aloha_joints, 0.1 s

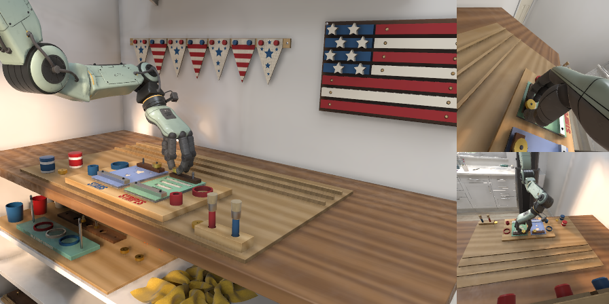R joints -36 22 68 -36 -102 105, 563 195 68, 0 -2 -100, 29 -96 2, 29, tips 19 32 149, 31 80 150, 8 80 150, -13 48 79. Torso joints 780. Base. Camera 192 -825 380, 45 86 -24, 89 -45 2
[-0.627, 0.388, 1.186, -0.635, -1.779, 1.833, 0.25, 0.019, 0.032, 0.149, 0.031, 0.080, 0.150, 0.008, 0.080, 0.150, -0.013, 0.048, 0.079, 0.780, 0.000, 0.000, 0.000]

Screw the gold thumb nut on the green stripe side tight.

[-0.629, 0.252, 1.383, -0.664, -1.599, 1.509, 0.25, 0.019, 0.033, 0.149, 0.030, 0.080, 0.150, 0.008, 0.080, 0.150, -0.013, 0.048, 0.080, 0.780, 0.000, 0.000, 0.000]
